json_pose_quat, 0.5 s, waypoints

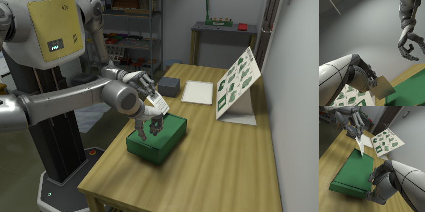R 578 -111 904, 0 0 -100, 35 94 0, 27, tips 15 29 134, 26 72 135, 6 73 135, -11 44 71. L 476 102 940, 79 -2 -62, -62 2 -79, 0, tips 17 -44 134, 26 -56 135, 7 -58 134, -11 -46 60. Base. Camera 875 -633 1403, -37 76 -54, 90 44 0
{"right": {"position": [0.578, -0.111, 0.904], "rotation": [0.000, 0.176, 0.984, -0.001], "gripper": 0.027, "thumb": [0.015, 0.029, 0.134], "index": [0.026, 0.072, 0.135], "middle": [0.006, 0.073, 0.135], "ring": [-0.011, 0.044, 0.071]}, "left": {"position": [0.476, 0.102, 0.940], "rotation": [0.308, -0.627, 0.644, -0.312], "gripper": 0.000, "thumb": [0.017, -0.044, 0.134], "index": [0.026, -0.056, 0.135], "middle": [0.007, -0.058, 0.134], "ring": [-0.011, -0.046, 0.060]}, "base": [0.000, 0.000, 0.000]}

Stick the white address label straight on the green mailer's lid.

{"right": {"gripper": 0.028, "index": [0.026, 0.073, 0.135]}, "left": {"position": [0.524, -0.002, 0.936], "rotation": [0.298, -0.611, 0.660, -0.321], "thumb": [0.014, -0.052, 0.131], "index": [0.024, -0.051, 0.133], "middle": [0.007, -0.054, 0.132]}}
